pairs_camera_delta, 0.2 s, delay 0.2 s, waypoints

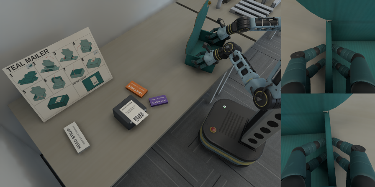R 433 -354 1264, -59 11 80, 52 -70 48, 6, tips 19 -10 128, 19 12 129, -19 13 129, -19 -8 128. L 313 -181 1142, -61 14 78, 48 -72 50, 6, tips 19 12 129, 19 -11 128, -19 -10 129, -19 11 128. Base. Camera 1619, -1 -58 -81

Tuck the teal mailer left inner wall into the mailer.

R: position x=-1 y=+5 z=+8 rotation rx=+0.9 ry=-1.5 rz=+1.0 grip=-6 thumb thumb_x=+0 thumb_y=+1 thumb_z=-1 index index_x=+0 index_y=-8 index_z=-4 middle middle_x=+0 middle_y=-10 middle_z=-3 ring ring_x=+0 ring_y=+5 ring_z=-2 | L: position x=-2 y=+6 z=+8 rotation rx=+0.9 ry=-1.2 rz=+0.8 grip=+1 thumb thumb_x=+0 thumb_y=+2 thumb_z=+1 index index_x=+0 index_y=+1 index_z=+0 middle middle_x=+0 middle_y=+1 middle_z=+0 ring ring_x=+0 ring_y=-1 ring_z=+0 | base forward=+0 left=+0 turn_left=+0.0
